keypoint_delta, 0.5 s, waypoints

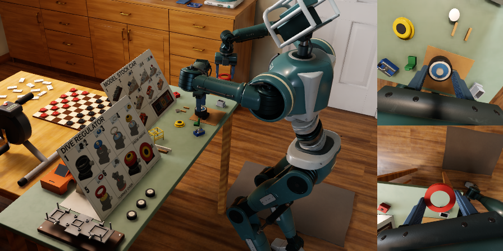R 194 976 1985, -1 100 1, 100 1 -10, 66. L 66 1028 1764, 1 100 0, 35 0 94, 56. Base. Camera 1090, 0 54 84, 100 -1 0

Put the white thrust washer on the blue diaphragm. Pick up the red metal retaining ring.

R499500500511500498491499500 L493473495 B500500500
